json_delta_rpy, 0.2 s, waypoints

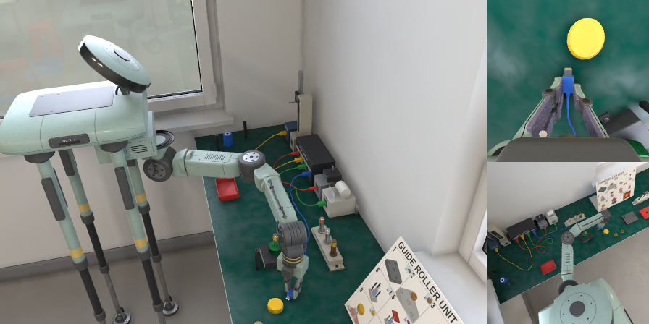R 598 -511 20, 0 0 -100, -75 66 0, 17. Base. Camera 325 -1430 1175, 12 82 -56, 98 -19 -6

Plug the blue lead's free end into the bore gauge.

{"arm": {"position": {"x": 1.8, "y": 5.8, "z": 10.0}, "rotation": {"roll": -0.4, "pitch": 0.2, "yaw": 0.5}, "grip": 0.00}}
